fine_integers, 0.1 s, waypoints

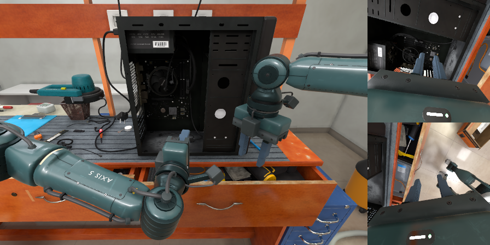R 462 -171 1083, -1 0 -100, -81 -59 0, 42. L 497 -4 1110, 98 -19 1, 1 -1 -100, 22. Base. Head 0 29. Camera 120 0 1363, 88 0 -48, 0 -100 0
46204,-17126,108255,27996,-14222,-97,4187,49743,-391,110950,-11124,13337,-13652,2203,0,0,0,13,4977

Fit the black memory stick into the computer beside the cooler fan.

45676,-15888,106299,29540,-10702,35,4187,49757,-392,110887,-11139,13369,-13627,2203,18,-16,0,14,4932
